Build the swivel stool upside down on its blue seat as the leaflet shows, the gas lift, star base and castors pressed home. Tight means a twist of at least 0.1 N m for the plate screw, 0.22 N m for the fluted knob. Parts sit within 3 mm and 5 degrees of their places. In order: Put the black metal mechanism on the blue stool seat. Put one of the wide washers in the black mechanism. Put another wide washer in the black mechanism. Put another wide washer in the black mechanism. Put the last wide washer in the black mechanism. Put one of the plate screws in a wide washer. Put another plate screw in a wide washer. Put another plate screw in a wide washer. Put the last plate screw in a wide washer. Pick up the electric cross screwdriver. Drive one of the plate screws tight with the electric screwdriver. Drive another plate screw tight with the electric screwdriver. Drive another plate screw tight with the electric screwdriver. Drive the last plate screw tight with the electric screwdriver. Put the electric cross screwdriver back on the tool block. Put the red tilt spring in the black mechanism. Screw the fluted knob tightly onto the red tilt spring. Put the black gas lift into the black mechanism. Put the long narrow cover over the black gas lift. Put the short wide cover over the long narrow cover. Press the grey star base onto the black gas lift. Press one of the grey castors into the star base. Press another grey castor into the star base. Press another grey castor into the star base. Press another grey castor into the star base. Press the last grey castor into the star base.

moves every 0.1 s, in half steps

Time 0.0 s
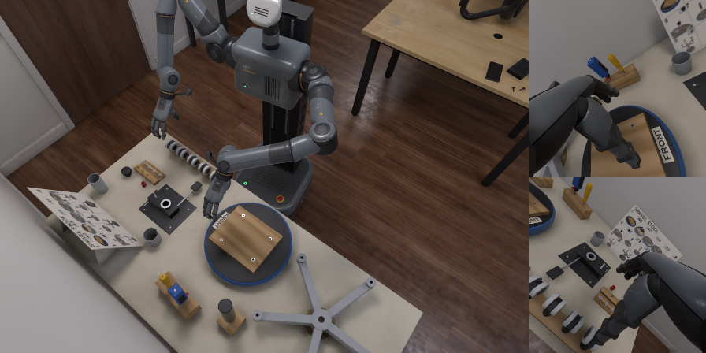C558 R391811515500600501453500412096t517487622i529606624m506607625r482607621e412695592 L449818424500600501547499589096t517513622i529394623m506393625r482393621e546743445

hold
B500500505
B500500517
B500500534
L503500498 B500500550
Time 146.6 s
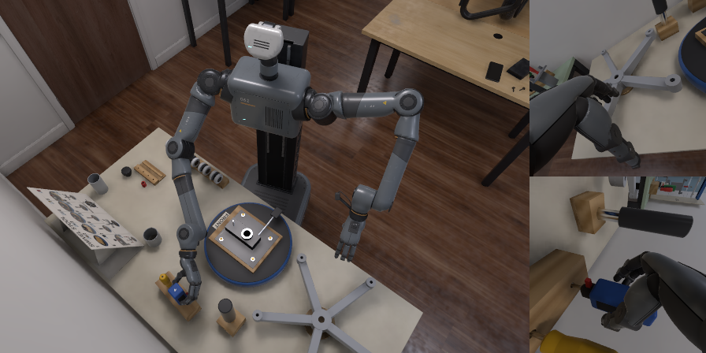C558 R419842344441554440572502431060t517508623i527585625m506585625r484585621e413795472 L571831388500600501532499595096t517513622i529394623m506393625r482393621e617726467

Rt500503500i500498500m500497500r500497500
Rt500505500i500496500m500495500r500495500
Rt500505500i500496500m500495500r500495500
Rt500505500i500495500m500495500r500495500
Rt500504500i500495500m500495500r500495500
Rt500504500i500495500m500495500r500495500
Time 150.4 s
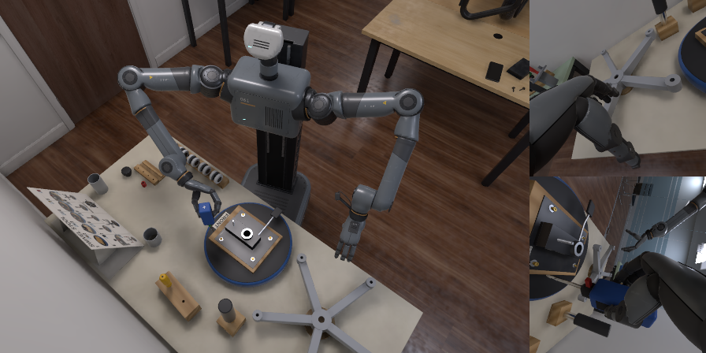C558 R444808410516554418598501519035t517520623i526572625m506572624r485571621e374739511 L571831388500600501532499595096t517513622i529394623m506393625r482393621e617726467

R572502579500462500500
R574502576502462499500
R575504573502462499500
R575508570500462500500
R564522561500464500500
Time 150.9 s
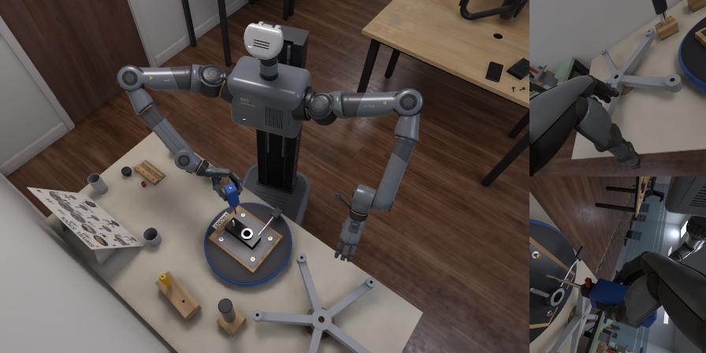C558 R466810430543554428586500551035t517520623i526572625m506572624r485571621e375736508 L571831388500600501532499595096t517513622i529394623m506393625r482393621e617726467

R548536547503468501500
R525540524503480501500
R507534507500492500500
R498518501
hold
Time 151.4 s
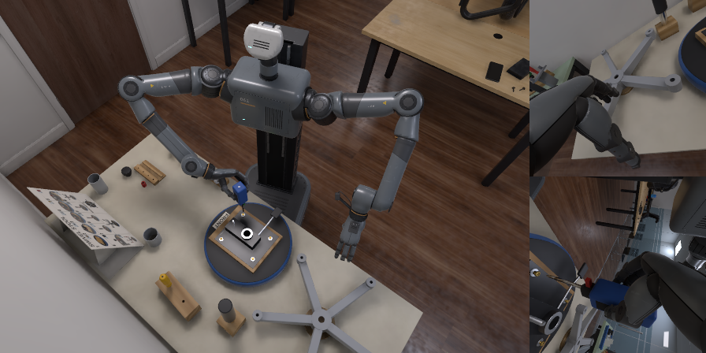C558 R471818434551555434579500561035t517520623i526572625m506572624r485571621e376740501 L571831388500600501532499595096t517513622i529394623m506393625r482393621e617726467

hold
L500500500
R500500500
R500504500
R501508502498498501500
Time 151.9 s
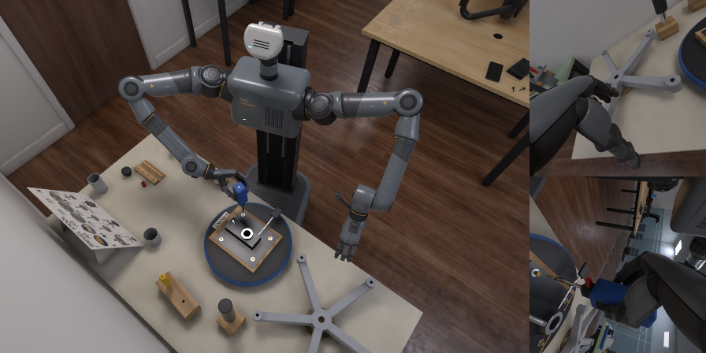C558 R471819434551555434579500562035t517520623i526572625m506572624r485571621e376741501 L571831388500600501532499595096t517513622i529394623m506393625r482393621e617726467

R499510503497498502500
R499510503497500502500
R499506503
hold
hold
hold
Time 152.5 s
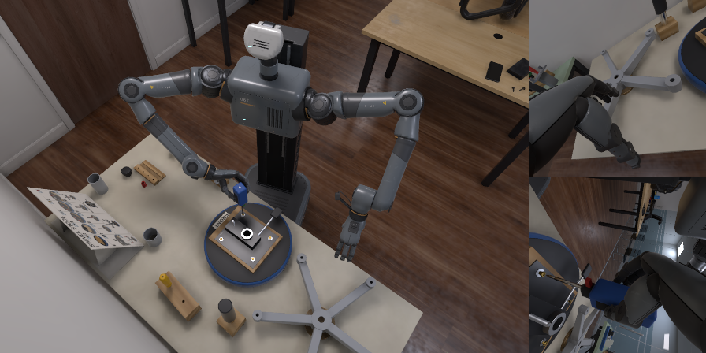C558 R471821435551554433579502562035t517520623i526572625m506572624r485571621e376742500 L571831388500600501532499595096t517513622i529394623m506393625r482393621e617726467

R502502499
R502504499
R501506502
R501506502
R500504500
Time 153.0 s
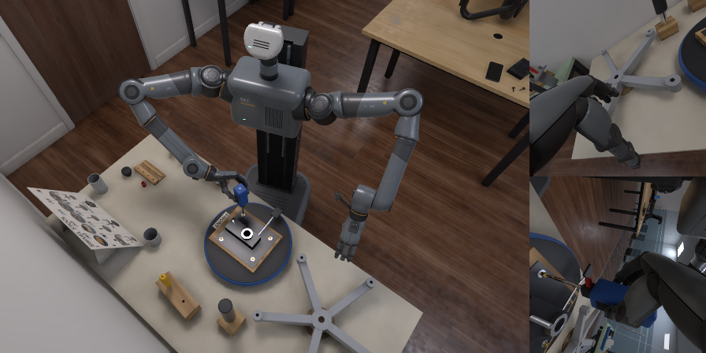C558 R471822435551554433579502562035t517520623i526572625m506572624r485571621e376743500 L571831388500600501532499595096t517513622i529394623m506393625r482393621e617726467

R500504500
hold
R500502500
R500504500
R500508500
R498512501
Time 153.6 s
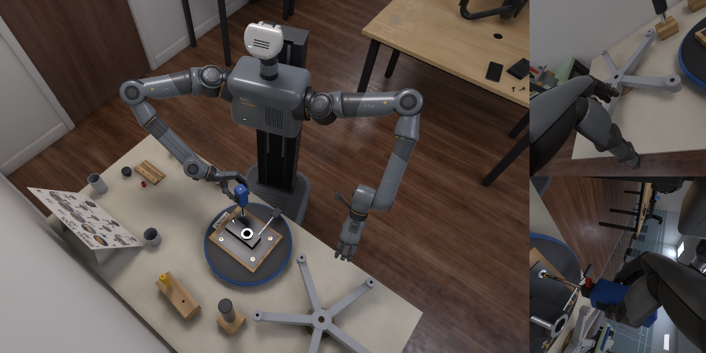C558 R471823435551554433578503562035t516520623i526572624m506572624r485572621e376744499 L571831388499600501532499595096t517513622i529394623m506393625r482393621e617726467

R497516499r500491497
hold
hold
R495516496
hold
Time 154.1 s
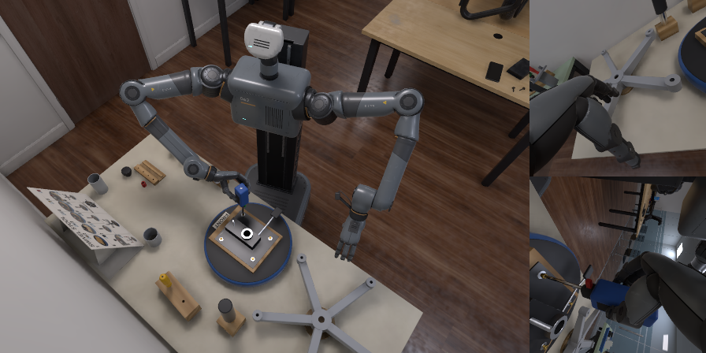C558 R472823435552553433578502563035t514520623i526571624m506572624r485572621e376745499 L571831388499600501532499595096t517513622i529394623m506393625r482393621e617726467

Rr501492498
hold
hold
R496516493
hold
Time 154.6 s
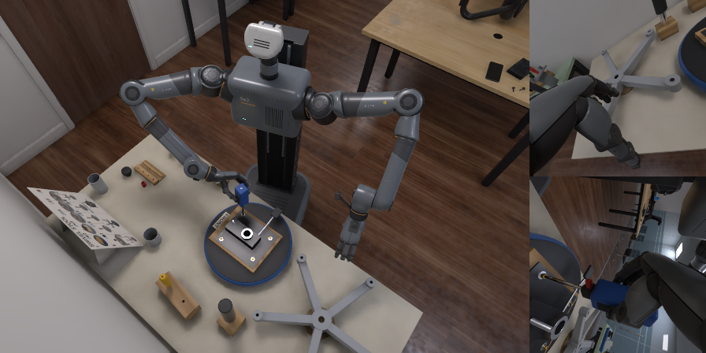C558 R472824435552553433578502563035t514520623i526571624m506572624r485572621e376745499 L571831388499600501532499595096t517513622i529394623m506393625r482393621e617726467

R495516496
hold
hold
hold
hold
